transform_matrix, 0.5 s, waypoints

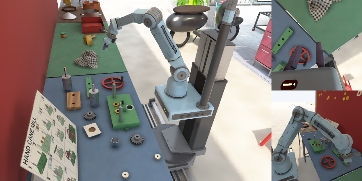R 508 -351 1005, 33 -21 -92, -53 -85 0, 43. Base. Camera 685 1162 1650, -22 -79 -57, -97 24 5
matrix: 0.780 -0.528 0.334 0.508 -0.486 -0.849 -0.207 -0.351 0.393 -0.001 -0.919 1.005; gripper: 0.043
base: 0.000 0.000 0.000

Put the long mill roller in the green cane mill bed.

matrix: 0.889 -0.178 0.423 0.648 -0.158 -0.984 -0.082 -0.241 0.431 0.006 -0.902 1.010; gripper: 0.031
